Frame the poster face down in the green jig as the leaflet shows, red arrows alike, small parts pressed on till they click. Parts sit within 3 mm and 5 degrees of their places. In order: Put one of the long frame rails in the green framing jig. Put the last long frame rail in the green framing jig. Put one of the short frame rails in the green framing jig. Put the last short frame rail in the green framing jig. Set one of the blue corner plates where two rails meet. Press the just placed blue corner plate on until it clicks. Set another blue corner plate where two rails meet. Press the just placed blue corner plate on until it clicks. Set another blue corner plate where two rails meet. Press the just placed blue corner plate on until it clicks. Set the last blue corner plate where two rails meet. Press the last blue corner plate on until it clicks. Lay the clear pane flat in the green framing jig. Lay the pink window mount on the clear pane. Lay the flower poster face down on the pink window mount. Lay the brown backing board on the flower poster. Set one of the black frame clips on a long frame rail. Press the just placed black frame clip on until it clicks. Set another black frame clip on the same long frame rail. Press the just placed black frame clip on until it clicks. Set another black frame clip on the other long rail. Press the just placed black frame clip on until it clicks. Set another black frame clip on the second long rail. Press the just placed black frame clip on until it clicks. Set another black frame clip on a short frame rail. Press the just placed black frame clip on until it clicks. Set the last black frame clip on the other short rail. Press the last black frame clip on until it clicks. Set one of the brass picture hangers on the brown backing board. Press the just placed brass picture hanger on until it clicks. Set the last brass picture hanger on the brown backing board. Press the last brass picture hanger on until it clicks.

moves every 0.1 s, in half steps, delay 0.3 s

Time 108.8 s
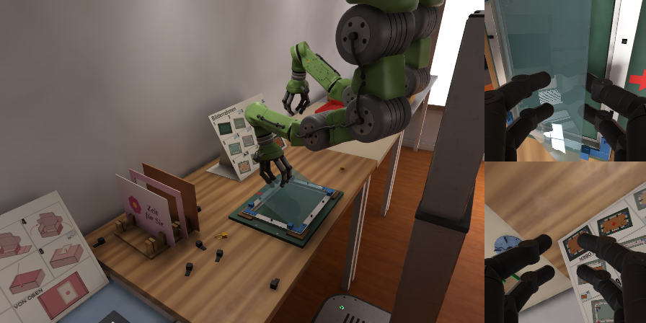C526 R548610593496599516405502467024t518480647i518520647m482520646r482480646e596578528 L521647498528594480425535556027t519520647i518477647m482480647r482522646e545578445

L496516501t500508500i500494500
L491508505500498500500t500501500i500499500r500505500
L489502506t500497500
L491500505r500502500
L493498505t500498500
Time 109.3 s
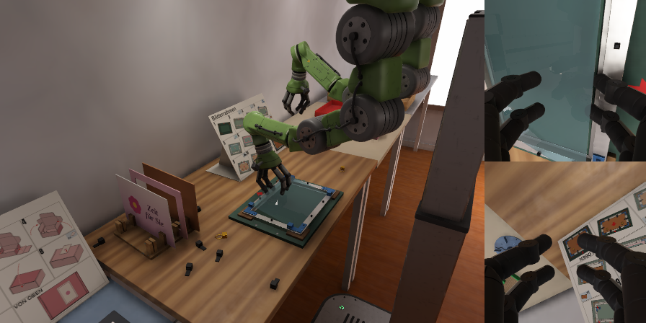C526 R549610592496599516405502467024t518480647i518520647m482520646r482480646e596578528 L520655499528594480424535556051t518535646i518468647m482470647r482530647e544581447

L493496505r500499500
L491492505
L494490501
L496494499
hold
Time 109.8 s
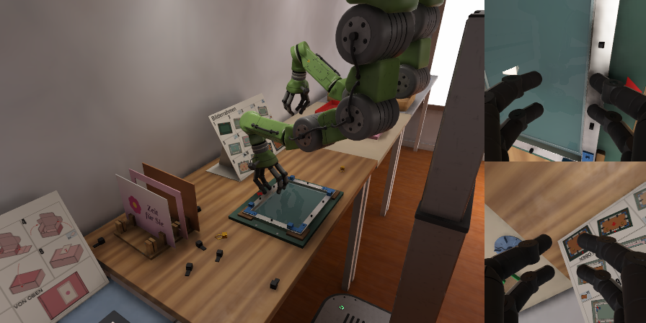C526 R549610593496599516405502467024t518480647i518520647m482520646r482480646e596578528 L517655501529594480424535555046t518531646i518469647m482469647r482532647e542580450

hold
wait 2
L498486498500498500500
L491472496500492500500
L469460490502476502500
L446450484501458504500t500498500i500503500m500503500r500497500
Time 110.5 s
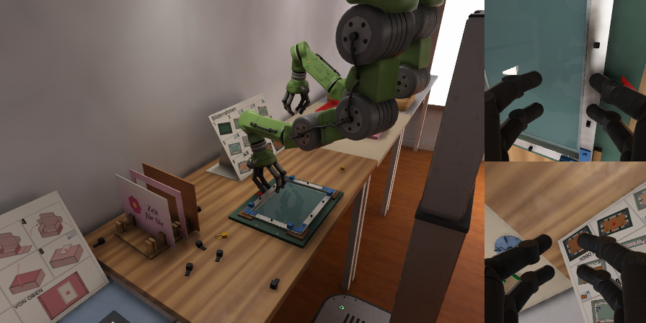C526 R549610593496599516405502467024t518480647i518520647m482520646r482480646e596578528 L516654501529594480424535555046t518531646i518469647m482469647r482531647e541580450

L422448480501442504500t500492500i500509500m500509500r500492500
L405450477503432507500t500488500i500512500m500512500r500488500
L399452476501428508500t500491500i500508500m500508500r500492500
L399452476500432510500t500495499i500508498m500508498r500492498
L401450474498440512500t500499500i500503500m500502500r500498500
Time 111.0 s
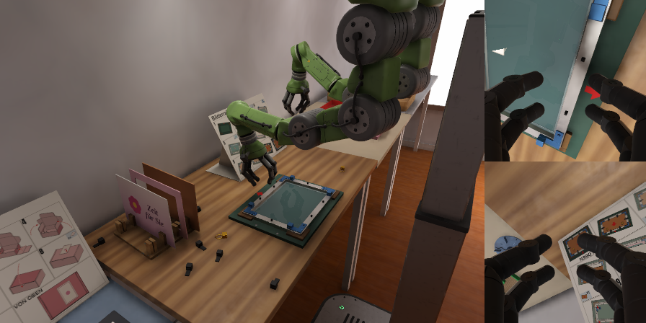C526 R549610593496599516405501467024t518480647i518520647m482520646r482480646e596578528 L505643499530595490410532530041t518529646i518472647m482471647r482529647e537577447

L404448471496448509500t500498500i500504499m500503499r500497499
L407446465496456509500t500492497i500511496m500511496r500489496
L409446462496462509500t500499500i500501500m500501500r500499500
L410444458497466508500t500494498i500509497m500509497r500491497
L410444456497470506500t500503502i500495503m500495503r500504503
